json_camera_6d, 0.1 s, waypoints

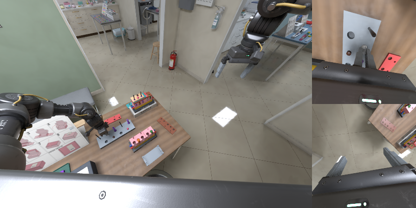R 358 -140 500, 0 62 78, -100 -3 3, 110. L -381 223 800, 0 62 79, -57 -64 51, 10. Base. Camera 1620, 0 -62 -78
{"right": {"position": [0.358, -0.140, 0.500], "rotation": [-0.041, 0.782, -0.621, -0.999, -0.033, 0.026], "gripper": 0.110}, "left": {"position": [-0.381, 0.223, 0.800], "rotation": [-0.820, 0.450, -0.354, -0.572, -0.644, 0.508], "gripper": 0.010}, "base": [0.000, 0.000, 0.000]}

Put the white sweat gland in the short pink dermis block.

{"right": {"position": [0.358, -0.139, 0.500], "rotation": [-0.041, 0.783, -0.621, -0.999, -0.033, 0.026], "gripper": 0.110}, "left": {"position": [-0.381, 0.223, 0.800], "rotation": [-0.816, 0.455, -0.355, -0.577, -0.640, 0.507], "gripper": 0.000}, "base": [0.000, 0.000, 0.000]}
